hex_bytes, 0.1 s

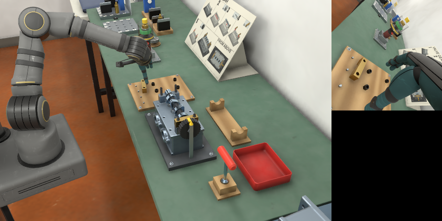R -95 675 1179, 14 98 13, 7 -14 99, 81, tips 13 -9 104, 20 88 104, 5 88 105. Base. Camera 784, -2 59 81, 100 4 0

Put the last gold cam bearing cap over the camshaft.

84B8AB88285D86976A000800800800800800800800800800800800800
